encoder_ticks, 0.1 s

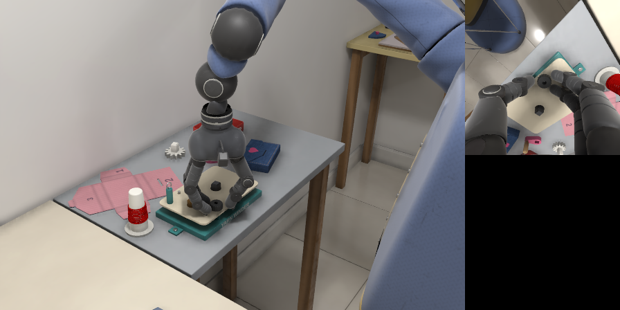R joints 124 7 -104 124 -64 23 166, 496 133 62, 0 0 -100, 75 66 0, 29, tips 0 -26 177, 15 25 178, -15 25 178. Torso joints 443. Camera -22 822 653, 50 -71 -49, -82 -58 1
3460,2130,869,3457,1324,2310,3941,29,0,-26,177,15,25,178,-15,25,178,443

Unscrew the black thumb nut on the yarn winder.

3460,2130,869,3457,1324,2310,3939,23,0,-22,177,15,20,178,-15,21,178,443
